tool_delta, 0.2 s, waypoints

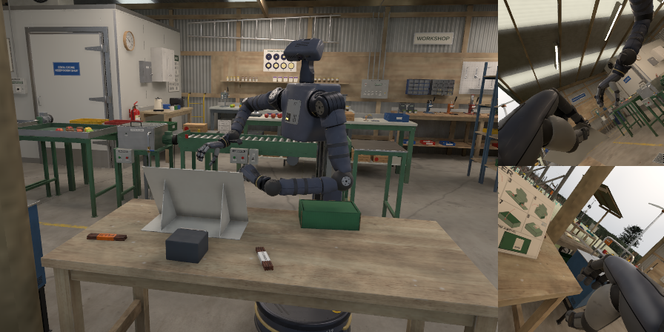R -221 419 1893, -39 87 -31, -68 -50 -54, 52, tips 15 13 124, 21 80 125, 4 80 125, -13 80 121, -28 82 109. L -33 438 1658, -62 46 64, 32 89 -33, 0, tips 15 -42 123, 16 -52 126, 6 -45 63, -10 -42 56, -22 -41 51. Base. Camera 611, 0 23 97, 100 -2 0

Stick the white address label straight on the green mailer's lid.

R500500500500500500501t500500500i500499500m500499500r500500500l500500500 L499500500500500500501t502492498i502512495r500500500l501501500 B500500500
